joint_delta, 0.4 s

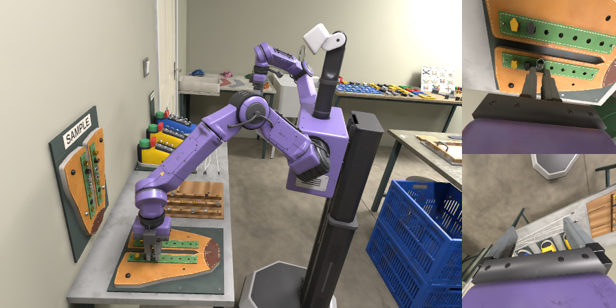R joints 155 62 68 122 3 -133 109, 326 -223 318, 0 0 -100, 0 100 0, 94. L joints 138 21 -31 88 24 -54 78, 465 540 45, 1 0 -100, -96 -27 -1, 15. Torso joints 718. Base. Camera 141 1113 707, 19 -87 -45, -97 -25 8

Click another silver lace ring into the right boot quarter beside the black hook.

L545475584556405512293502
